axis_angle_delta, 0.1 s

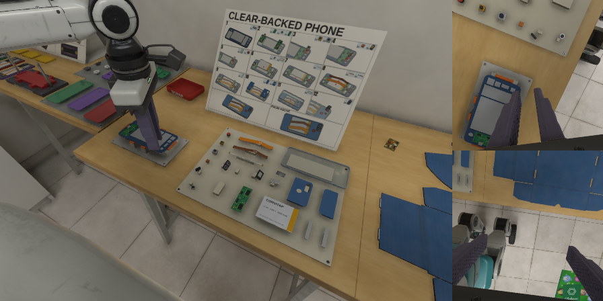R 279 -304 1199, 0 0 -100, 0 -100 0, 128. L 392 360 936, 0 0 -100, -87 -49 0, 22. Base. Head 28 46. Camera 141 38 1286, 61 33 -72, 47 -88 0

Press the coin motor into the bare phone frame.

right position: 0.0 0.0 0.0
left position: -0.7 -3.0 0.0; rotation: -0.06 -0.01 -1.00 8.8
base: 0.0 0.0 0.0
